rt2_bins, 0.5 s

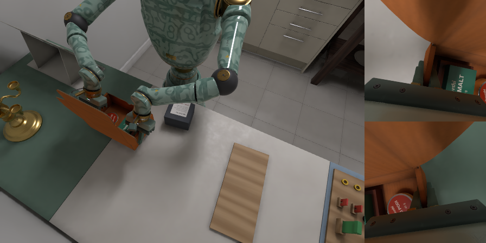R 604 -151 68, 49 0 -87, 0 -100 0, 9. L 602 89 66, 49 0 -87, 0 -100 0, 9. Base. Camera 787 391 803, -42 -21 -88, -47 88 1

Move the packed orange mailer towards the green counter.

0 121 128 106 128 128 127 240 122 128 106 128 128 127 239 128 128 128
